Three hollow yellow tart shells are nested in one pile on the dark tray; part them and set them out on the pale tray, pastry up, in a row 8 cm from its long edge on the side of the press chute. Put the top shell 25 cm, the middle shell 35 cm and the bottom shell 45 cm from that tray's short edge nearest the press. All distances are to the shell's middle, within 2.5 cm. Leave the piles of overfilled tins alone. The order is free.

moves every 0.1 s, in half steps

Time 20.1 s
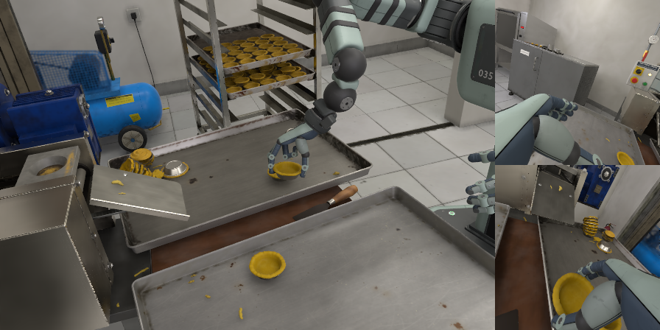C532 R513632443484591461407500537058t513507605i520578605m505576606r492535549e547549501 L572590368416537540544504590081t513510603i518411604m503411605r489410602e686567342

R516498405498482501500e504512436
R516498405498482501500e505518442
R515498406498482501500e511514439
R516498404498482501500e516512437
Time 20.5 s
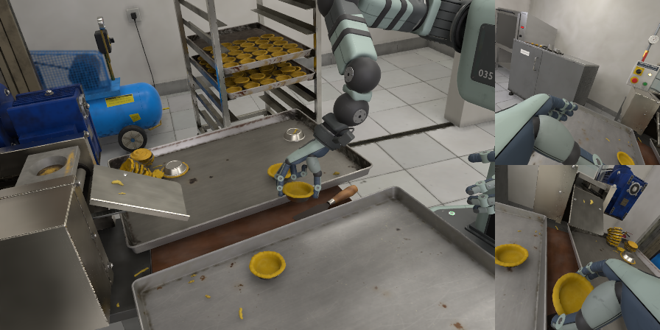C532 R516632422490591459403500525058t513507605i520578605m505576606r492535549e548551487 L572590368416537540544504590081t513510603i518411604m503411605r489410602e686567342

R516502405498484501500e516520437
R516510410498486501500e519524438
R513532425498488501500
R511550444498490501500
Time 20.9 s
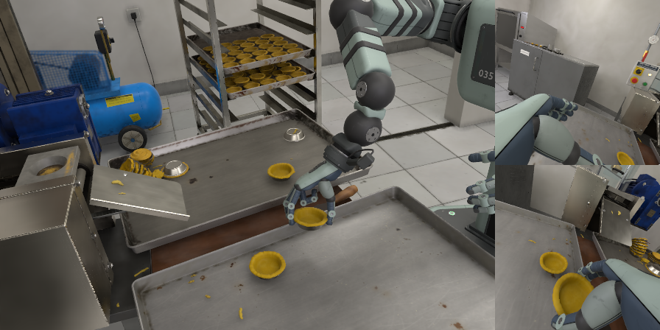C532 R520636402494590458401500514058t513507605i520578605m505576606r492535549e552556474 L572590368416537540544504590081t513510603i518411604m503411605r489410602e686567342

R506554471
R502544490498498501500
R502530499
R503520501t501506500r500501500
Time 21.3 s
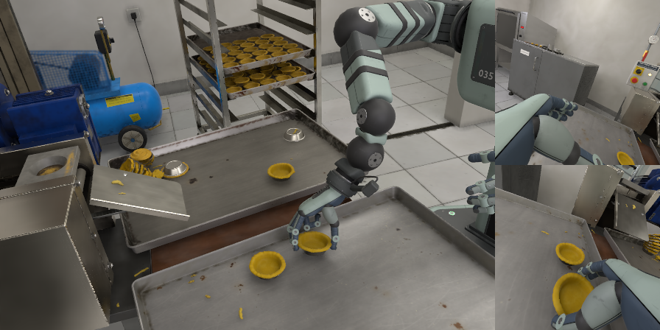C532 R520646398495590457401500512058t513507605i520578605m505576606r492535549e553563469 L572590368416537540544504590081t513510603i518411604m503411605r489410602e686567342

hold
hold
hold
hold
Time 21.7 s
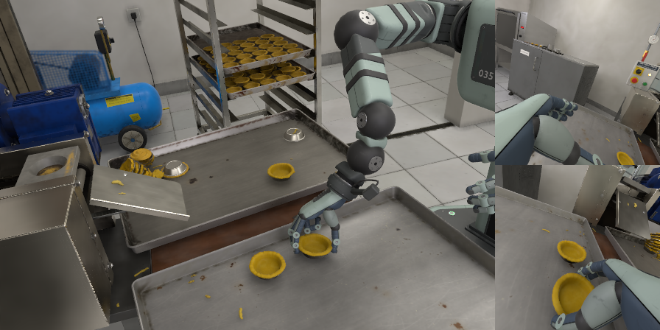C532 R521647398495590457401500512058t513507605i520578605m505576606r492536549e553564469 L572590368416537540544504590081t513510603i518411604m503411605r489410602e686567342

hold
R500498504
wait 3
Rt500503500i500498500m500499500
Rt501500500i500499500m500499500
Rt500499500i500501500m500501500
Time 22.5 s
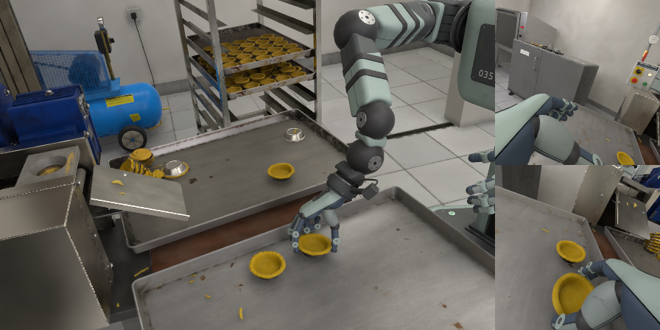C532 R520647398495590457401500512059t513506604i520578605m505576606r492536549e553564469 L572590368416537540544504590081t513510603i518411604m503411605r489410602e686567342

hold
Rt500499500i500502500m500502500
Rm500502500
Rt500495500i500505500m500505500
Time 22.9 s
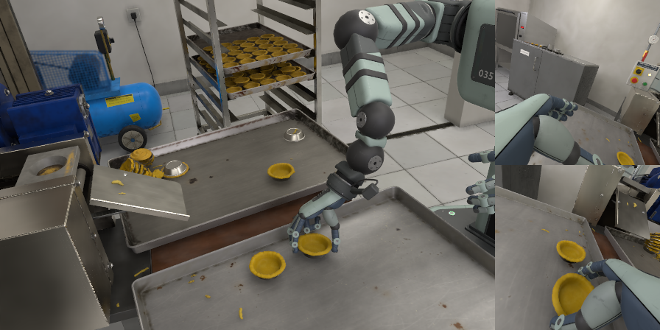C532 R520647398495590457401500512062t513504604i520580605m505578606r492536549e553564469 L572590368416537540544504590081t513510603i518411604m503411605r489410602e686567342

Rt500489500i500505500m500508500r500499503
Rt499488500i500505500m500509500r500499504
Ri500505499r500499504
Rt500497499i500503499r500499504
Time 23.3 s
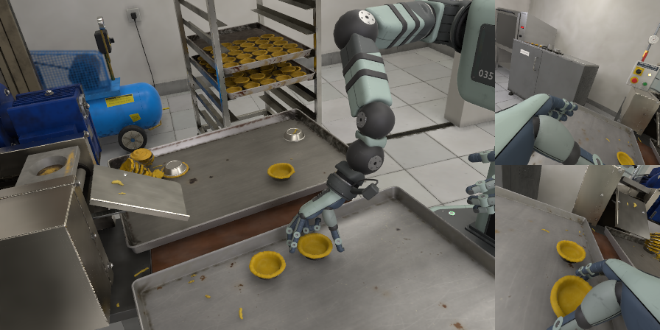C532 R520647398495590457401500512081t513492604i520588605m505587606r492534553e553564469 L572590368416537540544504590081t513510603i518411604m503411605r489410602e686567342

Rt500499500i500501500
Ri500499500
hold
hold
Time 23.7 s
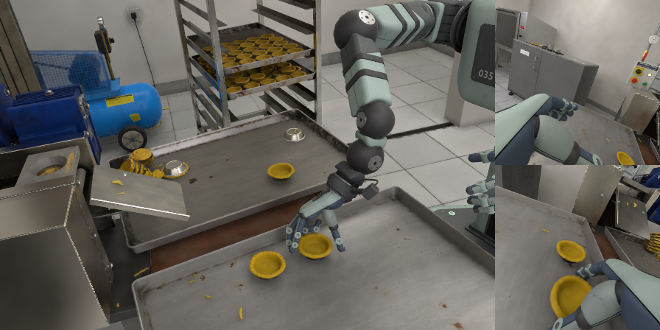C532 R520647398495590457401500512081t513491604i520586605m505588606r492534555e553564469 L572590368416537540544504590081t513510603i518411604m503411605r489410602e686567342

R501484502
R500466504
R497448521500502500500
R493438541500506500500
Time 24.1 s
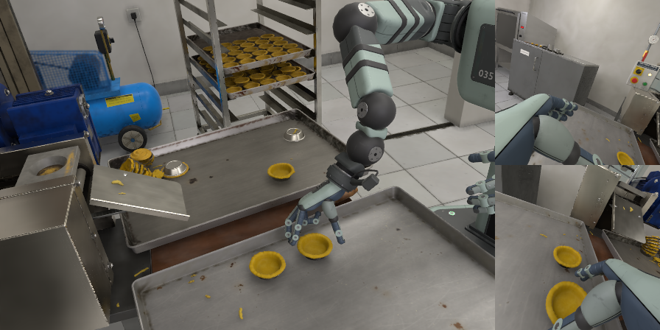C532 R520641399494590457401500512081t513491604i520584606m505588606r492534555e553559471 L572590368416537540544504590081t513510603i518411604m503411605r489410602e686567342

R489448570500510500500
R487468593502514499500
R486486604502516499500
R484496605502516499500e479490572
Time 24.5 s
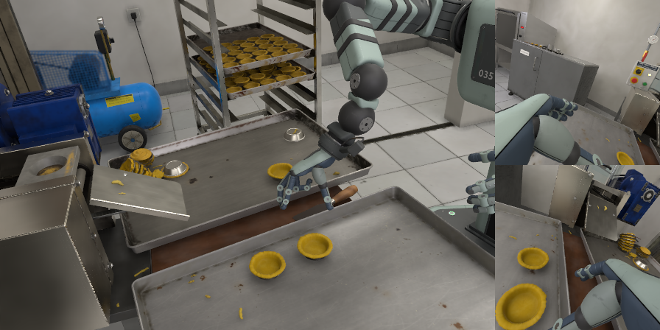C532 R517633418490590458402500522081t513491604i520584606m505588606r492534555e549551484 L572590368416537540544504590081t513510603i518411604m503411605r489410602e686567342

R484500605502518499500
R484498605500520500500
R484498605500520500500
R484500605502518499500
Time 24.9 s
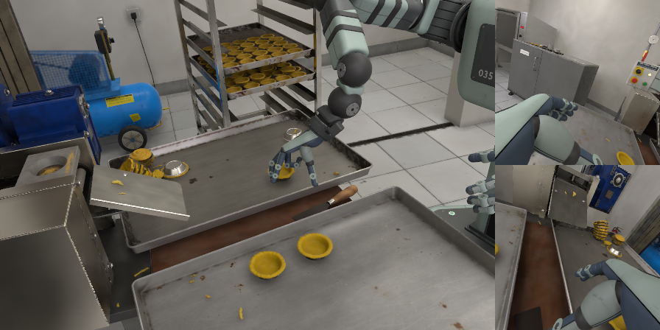C532 R513633440485590460406500535081t513491604i520584606m505588606r492534555e546549500 L572590368416537540544504590081t513510603i518411604m503411605r489410602e687567342

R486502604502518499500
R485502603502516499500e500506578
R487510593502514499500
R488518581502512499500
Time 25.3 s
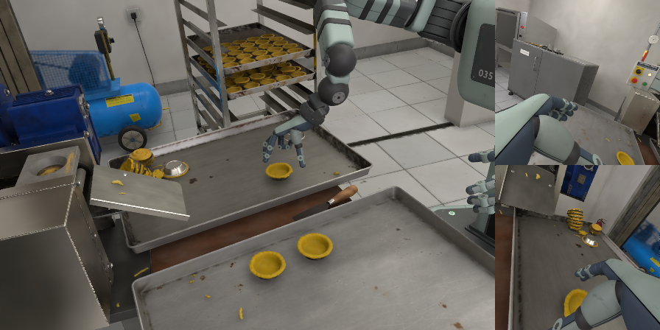C532 R510634462481591463411500546081t513491604i520584606m505588606r492534555e546550516 L572590368416537540544504590081t513510603i518411604m503411605r489410602e687567342

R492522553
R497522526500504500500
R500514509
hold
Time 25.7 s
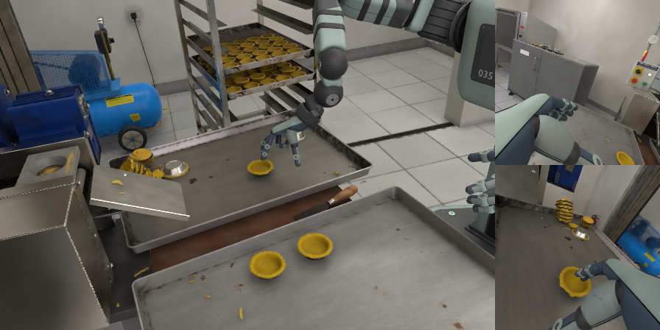C532 R509639469480591464413500549081t513491604i520584606m505588606r492534555e546552521 L572590368416537540544504590081t513510603i518411604m503411605r489410602e686567342

hold
R501498502
R499498503
R488498508
R474500515
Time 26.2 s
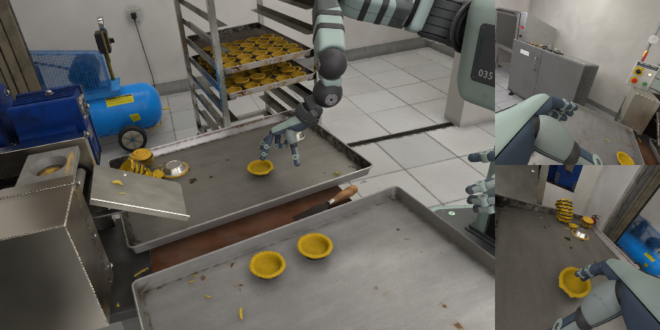C532 R507638470480591464413500549081t513491604i520584606m505588606r492534555e547553522 L572590368416537540544504590081t513510603i518411604m503411605r489410602e686567342

R456502524
R446508526
R455522522
R472534516
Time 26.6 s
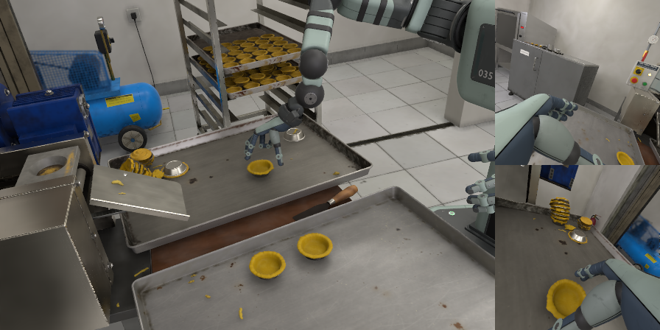C532 R497641475480591464413500549081t513491604i520584606m505588606r492534555e547555527 L572590368416537540544504590081t513510603i518411604m503411605r489410602e686567342

R488532508
R499524503
R502512499
hold
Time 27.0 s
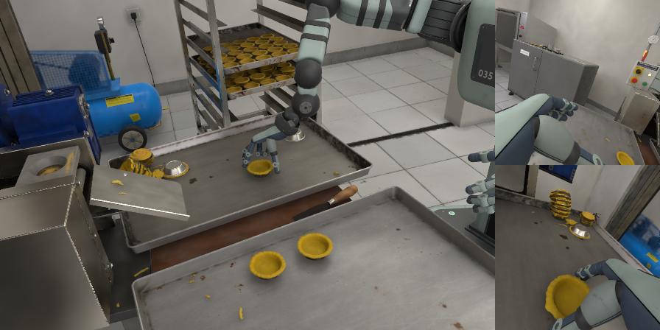C532 R496647476480591464413500549081t513491604i520584606m505588606r492534555e546558527 L572590368416537540544504590081t513510603i518411604m503411605r489410602e686567342

hold
R501498502
Rt500501500i500502499m500499499
Rt500504501i500498500m500496500
Rt500507501i500495500m500493500
Rt500510500i500494499m500490500
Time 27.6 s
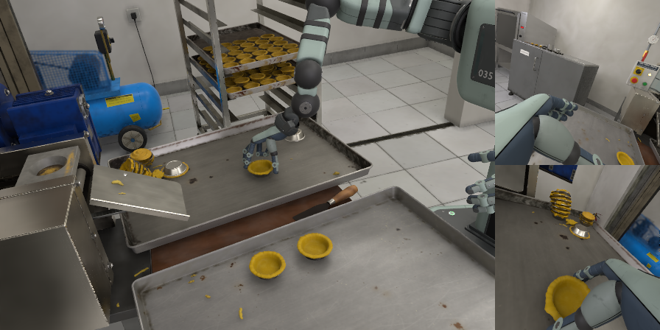C532 R496647476480591464413500549071t513496605i519578607m505583605r492534555e546558527 L572590368416537540544504590081t513510603i518411604m503411605r489410602e686567342

Rt500511500m500489500
Rt500510500m500489500
Rt500501500i500506499m501500500
Rt500503501i500502501m500501500r500500499
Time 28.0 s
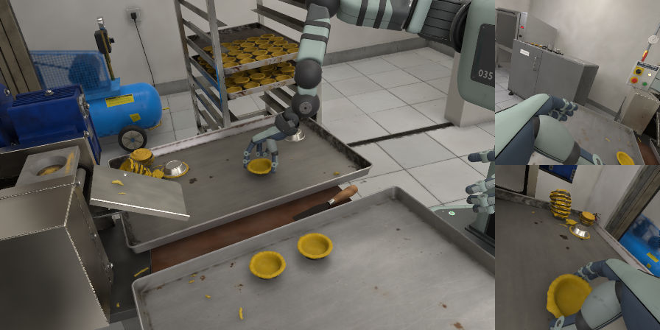C532 R496647476480591464413500549063t513502605i520580606m505576605r492534555e546558527 L572590368416537540544504590081t513510603i518411604m503411605r489410602e686567342

Rt500505501i500502501m500500499r500500497
Rt500507500i500497500m500497499
Rm500496500
Rr500500498
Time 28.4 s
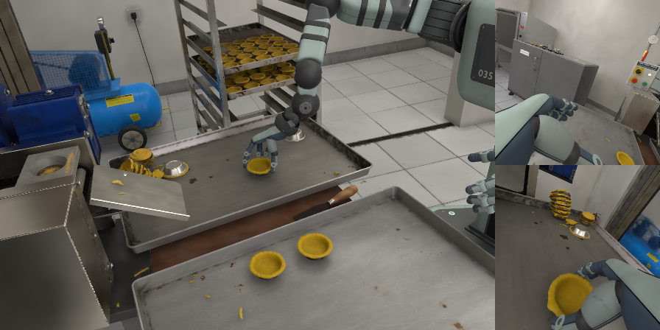C532 R496647476480591464413500549060t513505605i520580606m505576605r492534552e546558527 L572590368416537540544504590081t513510603i518411604m503411605r489410602e686567342

Ri500498500m500496500r500500498
Rt500506500i500497500m500495500r500500498
Rr500501498
hold
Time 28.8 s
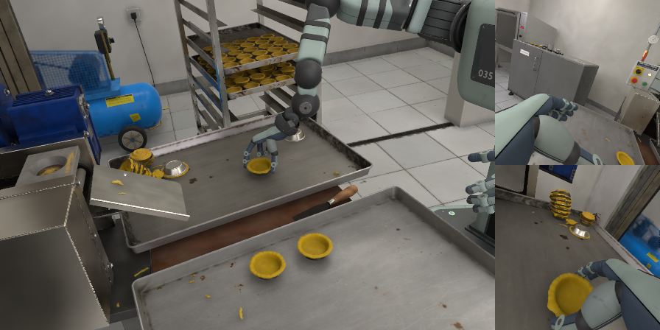C532 R496647476480591464413500549060t513505605i520579605m505575605r492534550e546558527 L572590368416537540544504590081t513510603i518411604m503411605r489410602e686567342

R502500499
hold
hold
hold
R501484502
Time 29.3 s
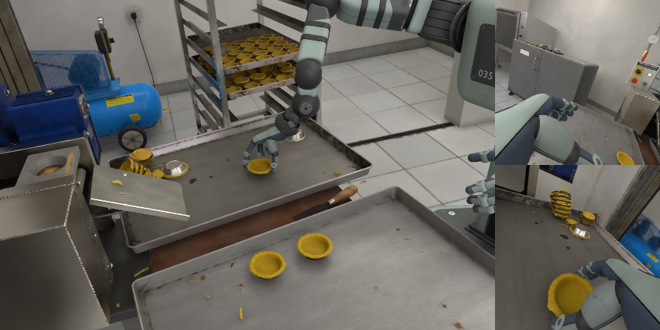C532 R496647475480591464413500549060t513505605i520579605m505575605r492535549e546559526 L572590368416537540544504590081t513510603i518411604m503411605r489410602e686567342

R501470502
R502464499
R502468499e505492511
R501482502e503496507
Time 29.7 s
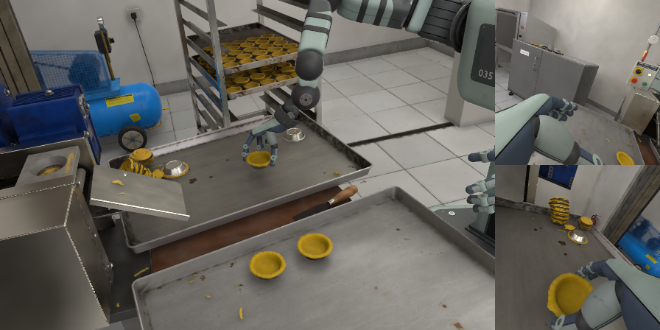C532 R496640475480591464413500549060t513505605i520579605m505575605r492535549e547556528 L572590368416537540544504590081t513510603i518411604m503411605r489410602e686567342

Re501500502
hold
hold
R504484498500498500500
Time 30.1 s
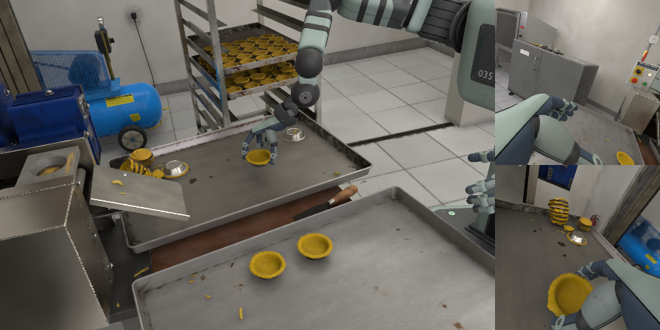C532 R496640475480591464413500549060t513505605i520579605m505575605r492535549e547556529 L572590368416537540544504590081t513510603i518411604m503411605r489410602e686567342

R509470491500496500500
R524466471500494500500
R537468449500492500500
R548480430500488500500
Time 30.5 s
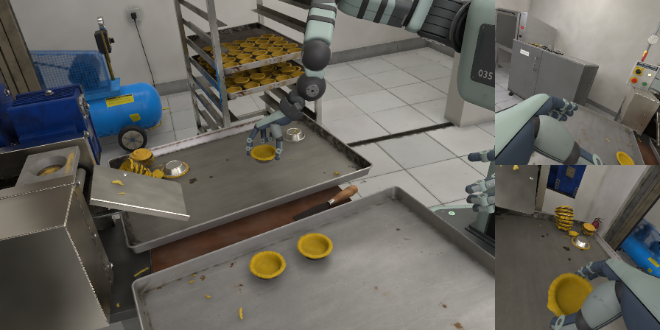C532 R499634471481591464411500546060t513505605i520579605m505575605r492535549e548551526 L572590368416537540544504590081t513510603i518411604m503411605r489410602e686567342

R555492420500486500500
R560498418500482500500
R561498419498482501500e495496434
R560496418498482501500e496500433
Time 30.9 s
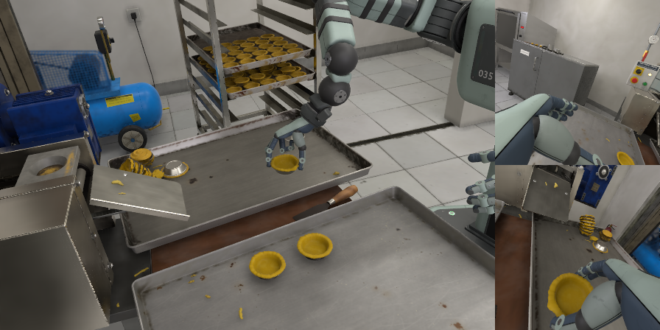C532 R513632451486591461406500534060t513505605i520579605m505575605r492535549e546548511 L572590368416537540544504590081t513510603i518411604m503411605r489410602e686567342

R560498418500480500500
R560498418500480500500
R560498418499480498500
R558498418499480498500
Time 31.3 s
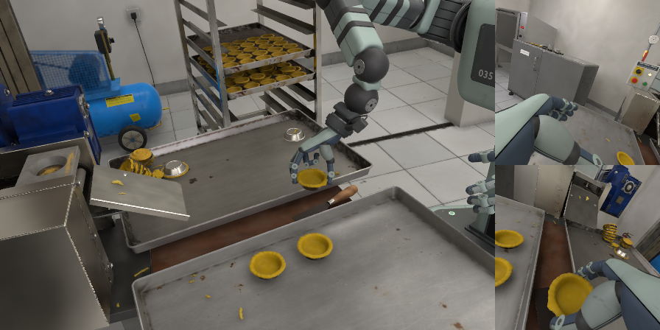C532 R526632433492591460402500520060t513505605i520579605m505575605r492535549e548547495 L572590368416537540544504590081t513510603i518411604m503411605r489410602e686567342

R558498418498482501500
R558502418498484501500e518510427
R557510421498484501500e520518430
R549532436500486500500e518530436
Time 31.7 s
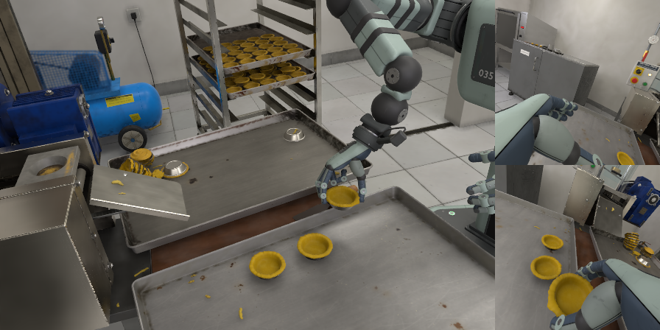C532 R539633415497591458400500507060t513505605i520579605m505575605r492535549e552549479 L572590368416537540544504590081t513510603i518411604m503411605r489410602e686567342

R536552451500490500500e513540445
R521556474500494500500e505542464
R507548492e499538480
R503534501
